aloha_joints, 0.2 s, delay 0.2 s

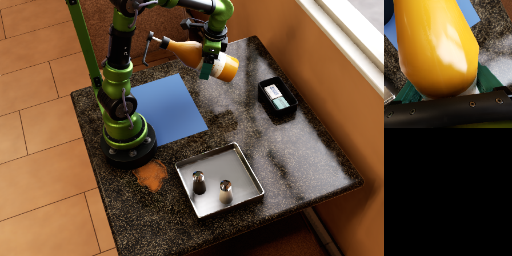R joints -12 12 1 114 -13 78 11, 299 103 888, -23 10 -97, 41 91 0, 84. Camera -69 -955 1928, 18 62 -77, 93 -35 -7
[-0.209, 0.206, 0.021, 1.992, -0.224, 1.361, 0.189, 0.89]

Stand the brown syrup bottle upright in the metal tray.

[-0.095, 0.263, 0.011, 1.901, -0.452, 1.697, -0.359, 0.79]
